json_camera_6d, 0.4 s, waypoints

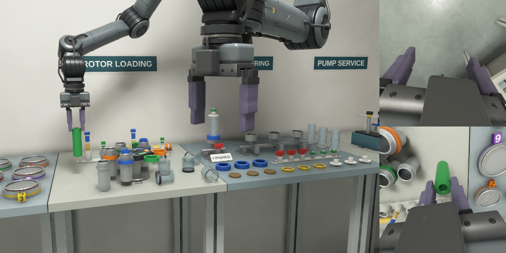R -395 3 1214, -1 98 18, -94 6 -33, 29. L 52 -11 583, 0 98 18, -72 -12 68, 94. Base. Camera 394, 0 -98 -18
{"right": {"position": [-0.395, 0.003, 1.214], "rotation": [0.339, 0.169, -0.925, -0.941, 0.055, -0.335], "gripper": 0.029}, "left": {"position": [0.052, -0.011, 0.583], "rotation": [-0.691, 0.130, -0.711, -0.723, -0.120, 0.680], "gripper": 0.094}, "base": [0.000, 0.000, 0.000]}

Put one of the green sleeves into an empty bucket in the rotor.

{"right": {"position": [-0.345, -0.067, 1.217], "rotation": [0.395, 0.162, -0.904, -0.919, 0.072, -0.388], "gripper": 0.024}, "left": {"position": [0.052, -0.011, 0.583], "rotation": [-0.691, 0.130, -0.711, -0.723, -0.119, 0.680], "gripper": 0.094}, "base": [0.000, 0.000, 0.000]}
